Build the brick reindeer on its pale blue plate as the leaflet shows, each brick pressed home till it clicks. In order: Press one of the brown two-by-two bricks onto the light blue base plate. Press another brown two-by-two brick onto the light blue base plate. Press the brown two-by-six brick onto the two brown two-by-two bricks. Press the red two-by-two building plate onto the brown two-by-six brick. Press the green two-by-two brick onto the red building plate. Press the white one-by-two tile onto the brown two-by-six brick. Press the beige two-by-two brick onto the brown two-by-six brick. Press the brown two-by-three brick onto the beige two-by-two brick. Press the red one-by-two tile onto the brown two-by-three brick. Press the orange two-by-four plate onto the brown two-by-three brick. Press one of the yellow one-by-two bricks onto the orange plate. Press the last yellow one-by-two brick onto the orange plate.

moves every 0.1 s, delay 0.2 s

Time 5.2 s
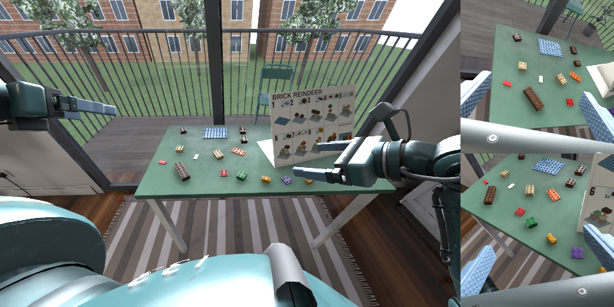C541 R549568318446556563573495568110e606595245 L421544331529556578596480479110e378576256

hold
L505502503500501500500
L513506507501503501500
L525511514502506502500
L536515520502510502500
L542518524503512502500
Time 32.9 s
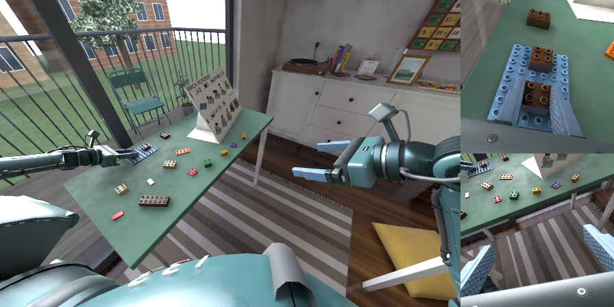C541 R549568319446556563573495568110e606595245 L389617379548550572583500445030e376547280

L500502501500500500510
hold
L500500501
L500499500
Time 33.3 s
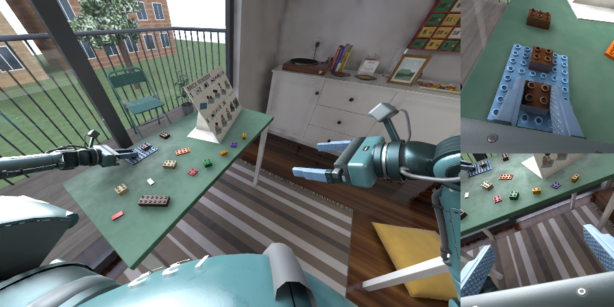C541 R549568318446556563573495568110e606595245 L389617379548550572583500445035e376547279

L500498499
L500490496500501500500
L502483490500503500511
L512480476499508500500
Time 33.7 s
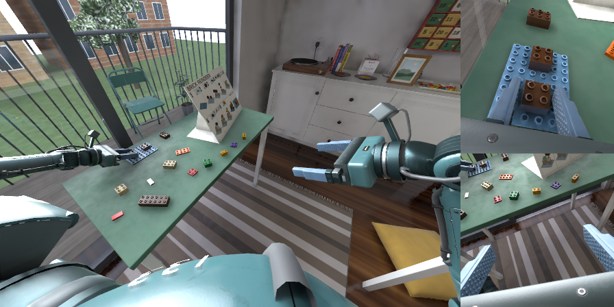C541 R549568318446556563573495568110e606595245 L389617378548550572583500444040e376547279

L522483463498514501500
L527488458498518502500
L528493460498519502500e494497478
Re501502502 L528497462498520501500e496500483
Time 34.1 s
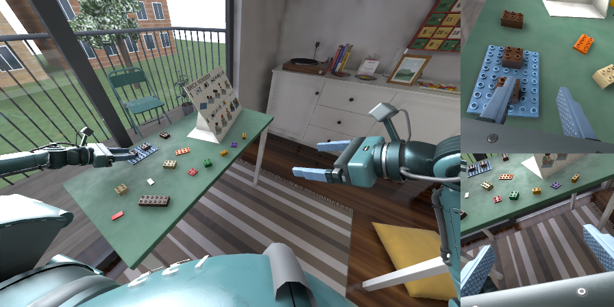C541 R549568318446556563573495568110e606595245 L396609367557552564574500433051e373543269

L527497463498520501500
L526497464499519501500
L525498464499519502500
L526497464499519502500
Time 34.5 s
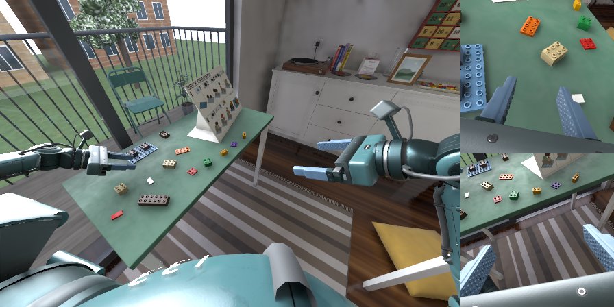C541 R549567318446556563573495568110e606594245 L407606351571555544553500415051e371541261

L526497463498519502500
L526497463499519502500
L527498462499519502500
Re500500499 L529502462499518502500e499500494
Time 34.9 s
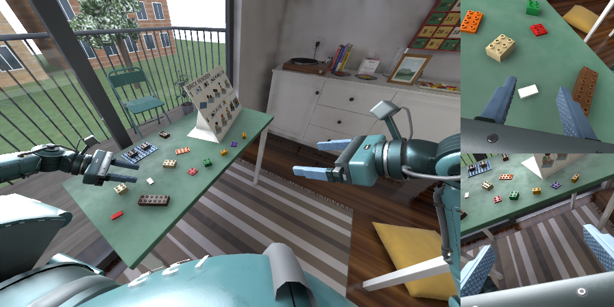C541 R549567318446556563573495568110e606594245 L419605335578558522528500404051e370540257

L529508464500517502500
L522512476500512502500
L513514489500507501500
L506509497
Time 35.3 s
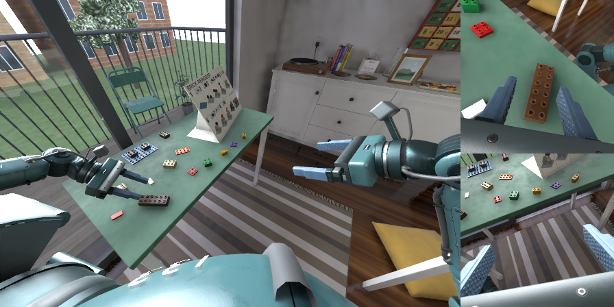C541 R549567318446556563573495568110e606594245 L431608320579561502502500400051e370539255

L502505499499501500500
hold
L500501501500500500500
hold
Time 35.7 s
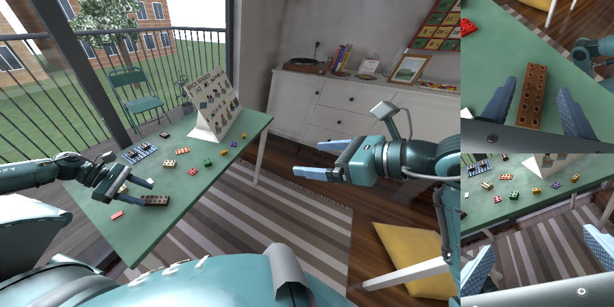C541 R549567318446556563573495568110e606594245 L433611319579561498498500400051e370540258

hold
L502502500
L504506500
L506513500
L507517501500499500500
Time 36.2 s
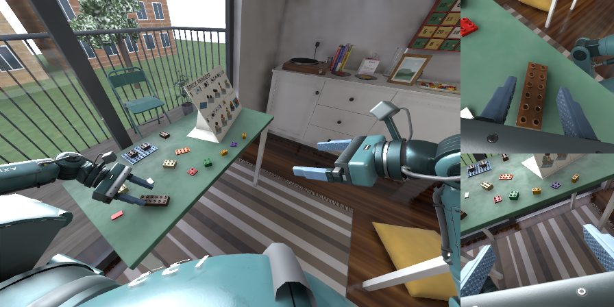C541 R549567318446556563573495568110e606594245 L433611319579561499498500400051e370540258

L506514501
L504508500500499500492
L501503500
L500502500
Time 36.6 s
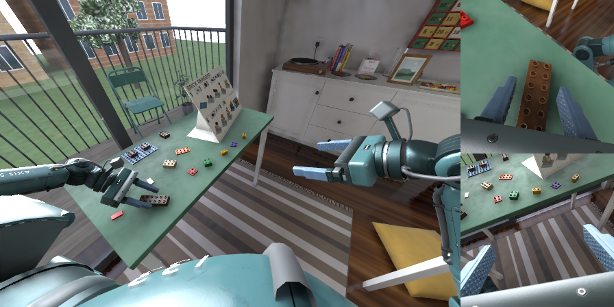C541 R549567318446556563573495568110e606594245 L436617319579561499499500400051e371541262

hold
hold
L500500500500500500460
L500500500500500500460
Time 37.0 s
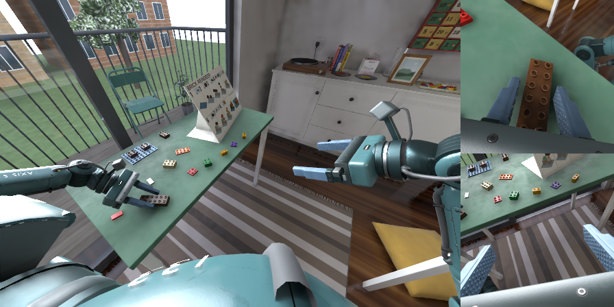C541 R549567318446556563573495568110e606594245 L436618319579561500500500400043e371541262

L500500500500500500466
hold
L500498500
L497491502500499500500
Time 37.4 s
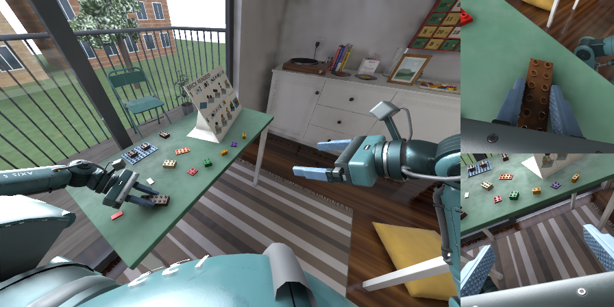C541 R549567318446556563573495568110e606594245 L436618319579561500500500400030e371541262

L492483507500496500500
L482480520500491500500
L473481532500486500500
L469486539500482500500
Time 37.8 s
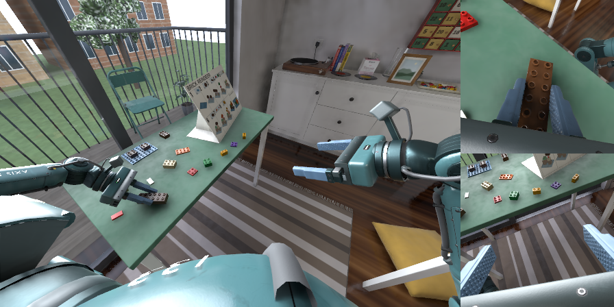C541 R549567318446556563573495568110e606594245 L435615320579561502502500400030e371540260

L469491539500482500500
L470494537500482500500
L471495536500481500500
L471495535500481501500
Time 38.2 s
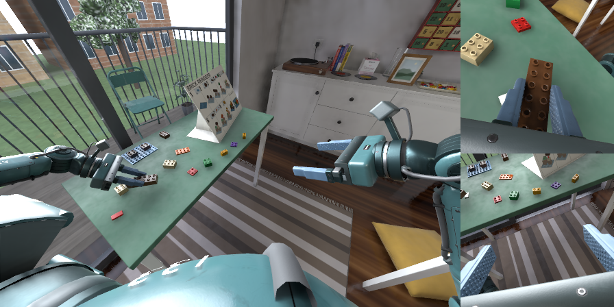C541 R549567318446556563573495568110e606594245 L422608335576561520525499403030e370540259

L471495535500482501500
L471495536500482500500
L471495536501482500500
L470495537501481501500
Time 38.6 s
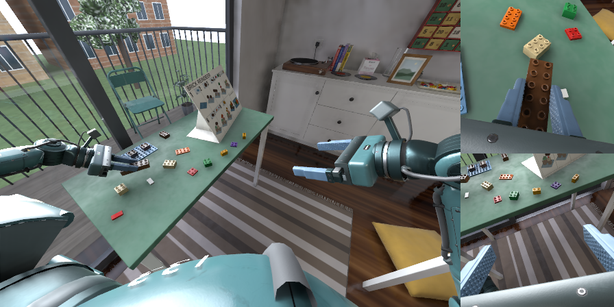C541 R549567318446556563573495568110e606594245 L410606350568562539550499414030e371540261

L469495538500481501500
L470500540500482500500
L473506539500484500500
L484512528500489500500
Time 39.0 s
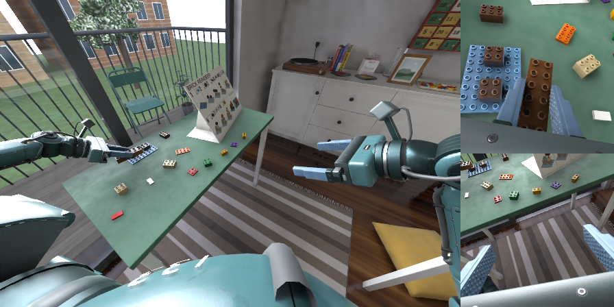C541 R549567318446556563573495568110e606594245 L397604366555562556572500430030e372541266

L495514515500494501500
L500510505500497501500
L501505501
hold
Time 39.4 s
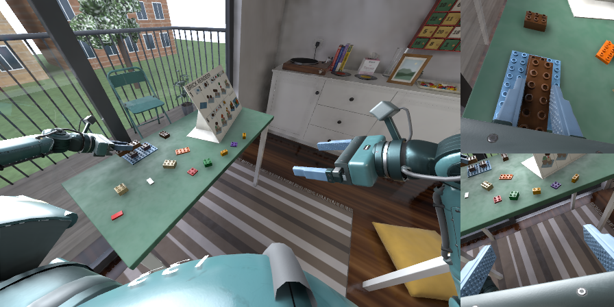C541 R549567318446556563573495568110e606594245 L389608378545562565582500443030e374544274

hold
hold
L503500505
L506500510
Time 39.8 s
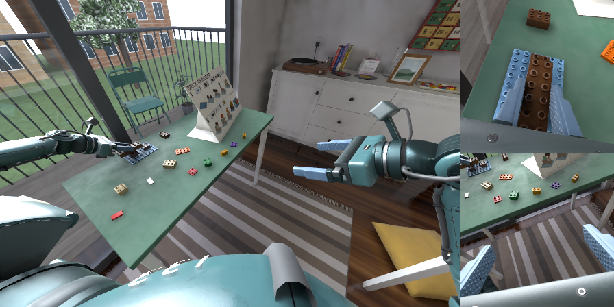C541 R549567318446556563573495568110e606594245 L389609378544562565583500444030e375545275

L509500513
L509500513501500500500
L507501510
L504502506
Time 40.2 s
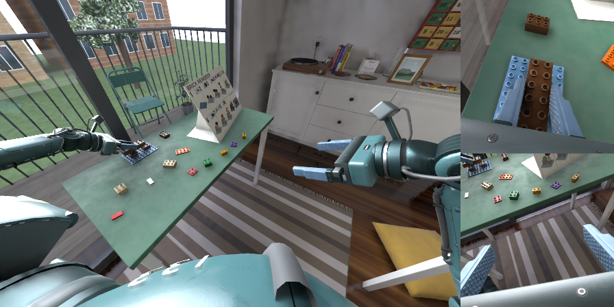C541 R549567318446556563573495568110e606594245 L392609382544562565583500444030e376546278

L501503503
L501504501
L502503499
hold
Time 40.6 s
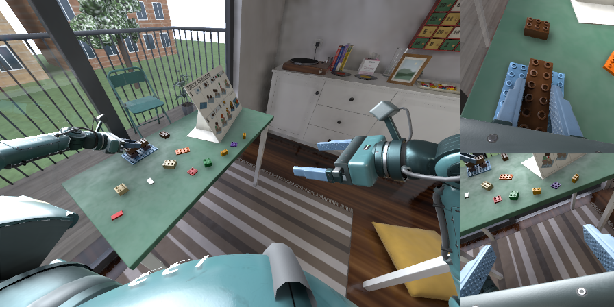C541 R549567318446556563573495568110e606594245 L393610385544561566583500444030e377547280

L500500501
L498500502
L498500500
L498500498
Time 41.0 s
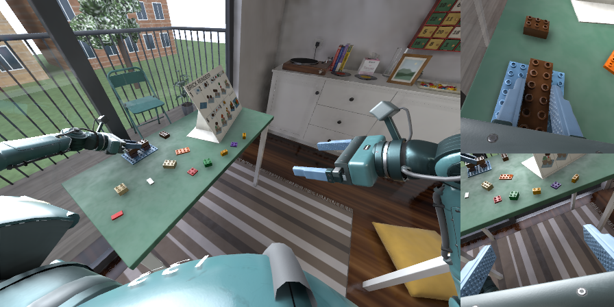C541 R549567318446556563573495568110e606594245 L394611385544561566583500444030e377547281

L500500497
hold
L501501500
L500502502
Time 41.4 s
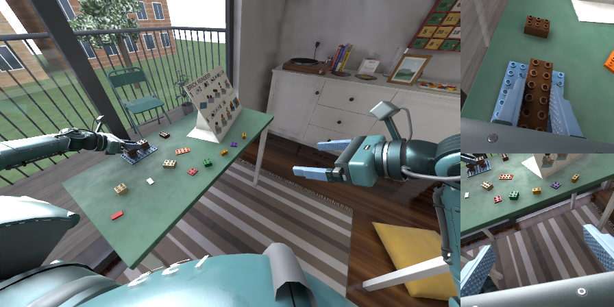C541 R549567318446556563573495568110e606594245 L393611384544561566583500444030e377547280

L500505501499500500500
L501509499498500501500
L501514498497501502500
L501519497496501502500
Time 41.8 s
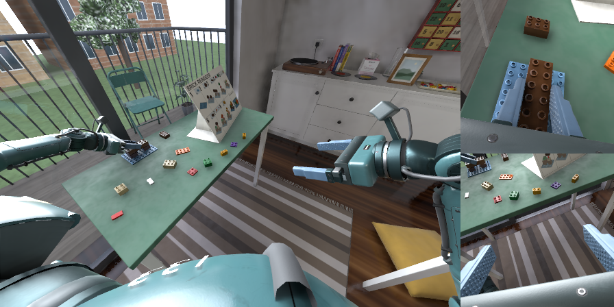C541 R549567319446556563573495568110e606594245 L393611385544561566583500444030e377547281

L501519497
hold
L501517497
hold
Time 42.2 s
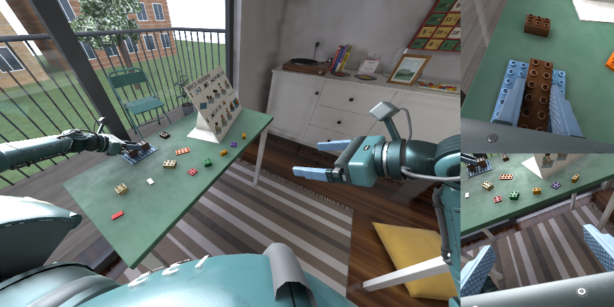C541 R549567319446556563573495568110e606595246 L393612385544561566583500444030e377548282

L501516497
L501511498497501501500
L500506499498500500500
L500503500499500500500
L500501500499500500510
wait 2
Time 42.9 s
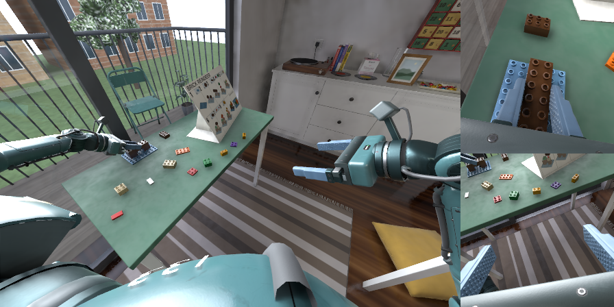C541 R549567318446556563573495568110e606594245 L393611385544561566583500444030e377547281

L500500500500500500500
L500498500
L500491498
L503482495
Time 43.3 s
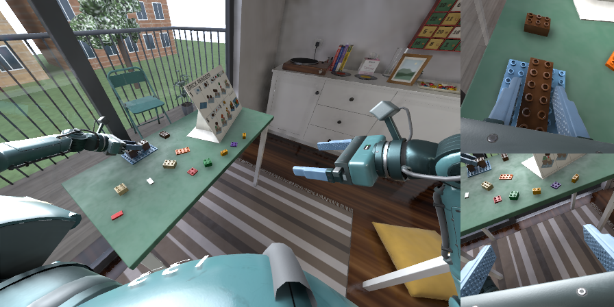C541 R549567318446556563573495568110e606594245 L393612385544562565583500444040e377547281

L515476488499500500500
L529476481499500501511
L540485477499500501500
L545494477498500501500
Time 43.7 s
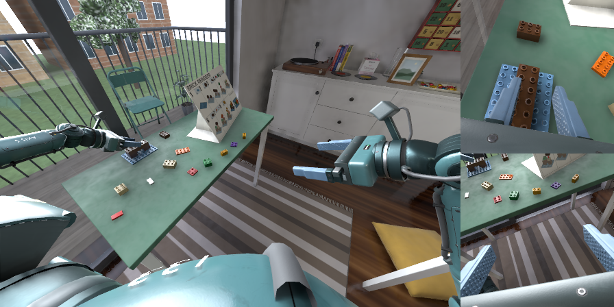C541 R549567318446556563573495568110e606594245 L398604381544562565583500444040e375545277

L547500477497501501500
L547501477498501501500
L546502476498500501500
L547502476498500501500
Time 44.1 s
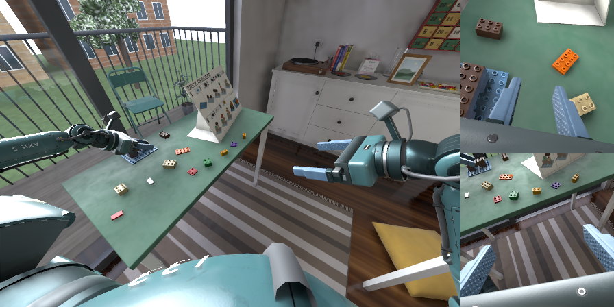C541 R549567318446556563573495568110e606594245 L417601372543565563583500444043e373542269

L547502476497500501500
L547502477497500501500
L546504478498500501500
L546507479498500501500
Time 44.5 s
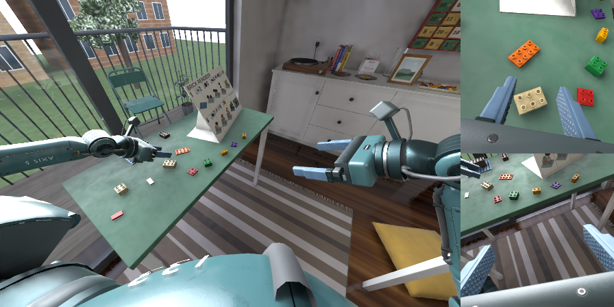C541 R549567318446556563573495568110e606594245 L437602362541568561583500444051e373542270

L542515483498500501500
L536522488498500501500e513512528
L523524495e511509522
L510518500
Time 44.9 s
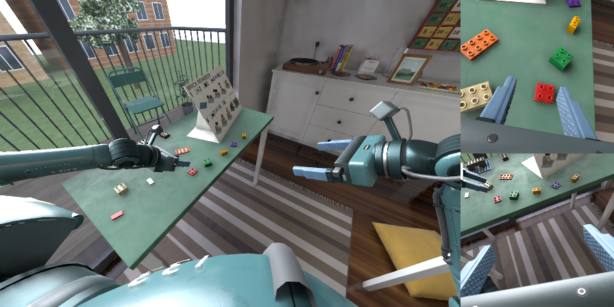C541 R549567318446556563573495568110e606594245 L456607354540570559583500444051e376545277

L502512501
L500505501
hold
hold
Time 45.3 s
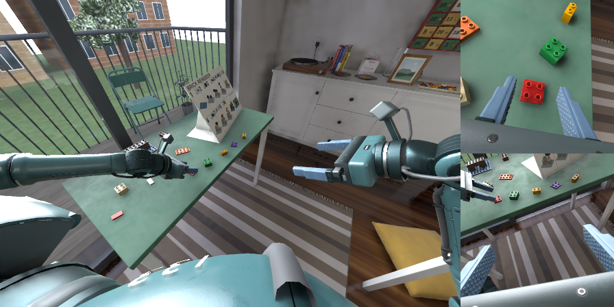C541 R549567318446556563573495568110e606594245 L460614353540570559583500444051e379549284

L501507503
L502513505500499501500
L503514505
L502510504500499500492
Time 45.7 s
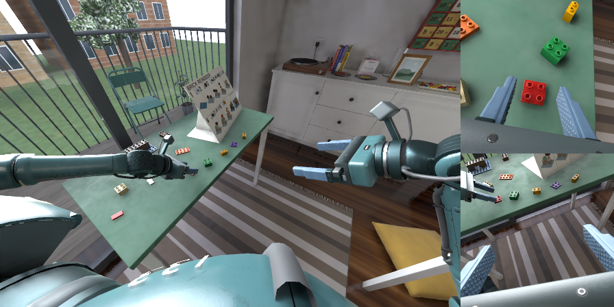C541 R549567318446556563573495568110e606594245 L460616354540571559583500444051e379549284

L501506503
hold
L500501500
L500500500500500500460
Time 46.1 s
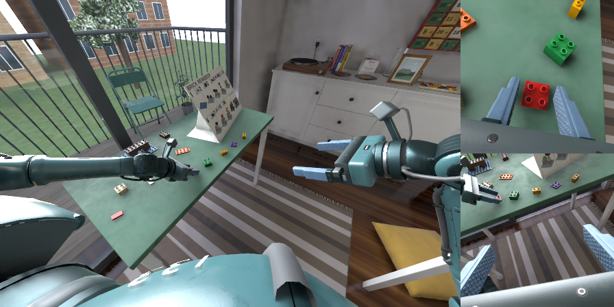C541 R549567318446556563573495568110e606594245 L461619356539571559583500445043e381551287

L500500500500500500460
L500500500500500500466
hold
L500499500
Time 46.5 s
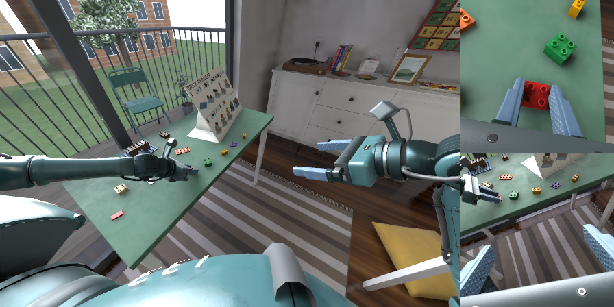C541 R549567318446556563573495568110e606594245 L461619356539571559583500445031e381551287

L498491500
L494481500
L481476505
L467476511
L457481515
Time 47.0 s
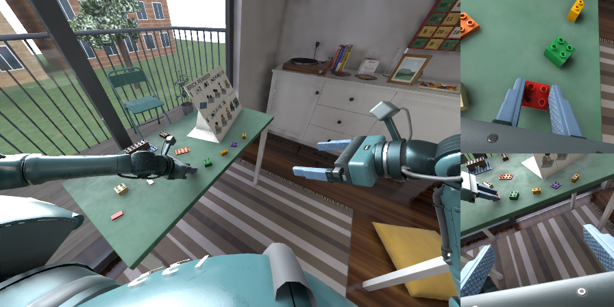C541 R549567318446556563573495568110e606594245 L460616356539571559583500445030e380550285

L453487516
L452491517
L452491518
L453492517
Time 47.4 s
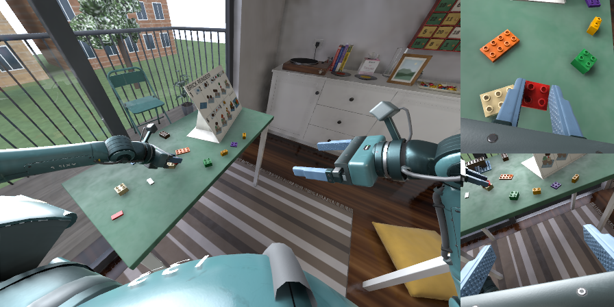C541 R549567318446556563573495568110e606594245 L443608361539571559583500445030e375544276

L453492517
L452492517
L453492517
L453493517
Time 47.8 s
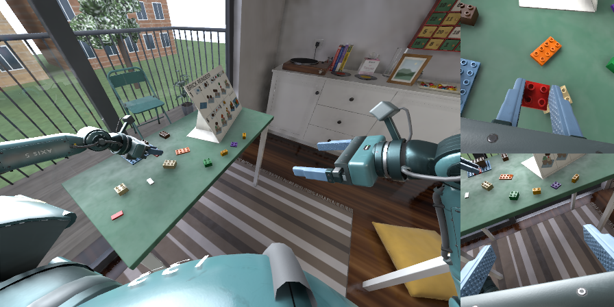C541 R549567318446556563573495568110e606594245 L423604368539571559583500445030e373542270

L453494518
L455499519
L461504518
L475510514
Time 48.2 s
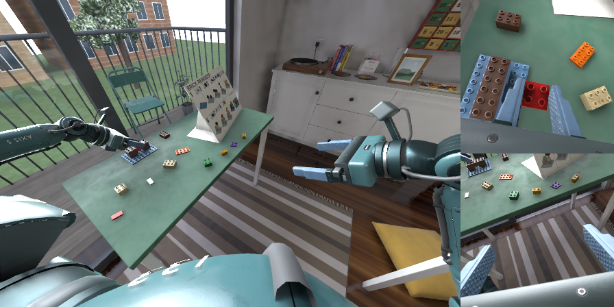C541 R549567318446556563573495568110e606594245 L402601375539571559583500445030e373542271

L490513509501500501500
L498510504
L500505501500500500500
hold
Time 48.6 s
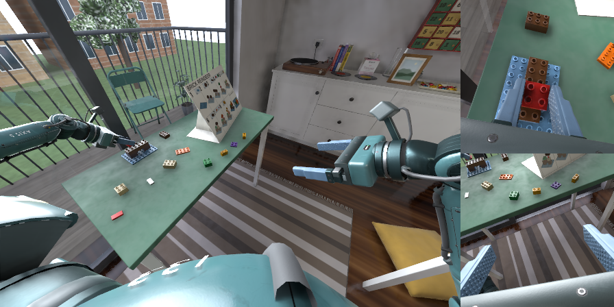C541 R549567318446556563573495568110e606594245 L391604381539571559583500444030e376545277

hold
hold
L500502500
L500504500
L500505500
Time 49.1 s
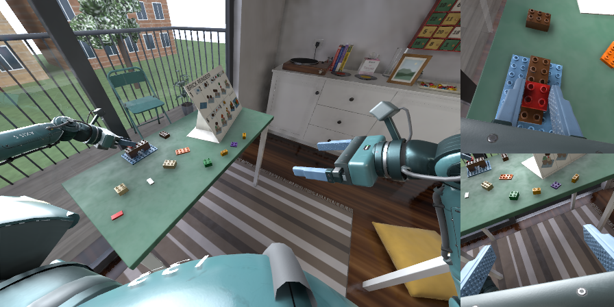C541 R549567318446556563573495568110e606594245 L391605381539571559583500444030e376545278

L500505500
L501503499
L501502499
L500501501
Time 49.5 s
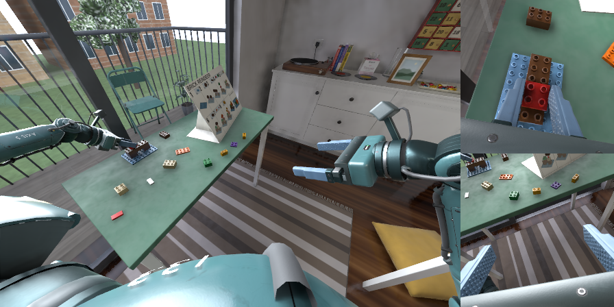C541 R549567318446556563573495568110e606594245 L391607381539571559583500444030e376545278

L499501502
L498501501
L498501498
L499501497
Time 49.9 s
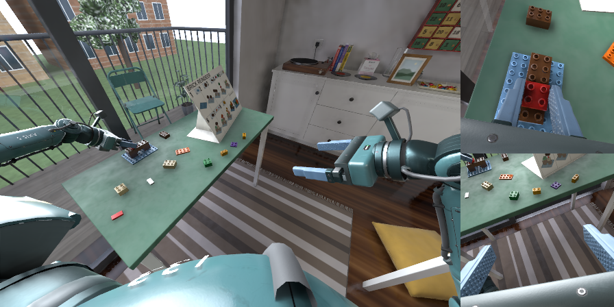C541 R549567318446556563573495568110e606594245 L391607382540571559583500444030e376546279

L501501498
L501501500
L501501501
L501504501
